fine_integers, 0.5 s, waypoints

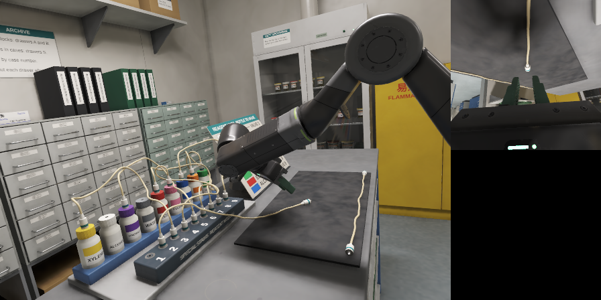R 594 -185 83, -35 -58 -73, 83 -56 4, 24. Base. Camera 331 519 356, 53 -82 -19, -85 -52 -13
59384,-18537,8348,23184,12129,-8812,2353,0,0,0

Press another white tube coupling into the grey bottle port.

58826,-20147,7070,22256,12567,-9895,2353,-19,-17,-1
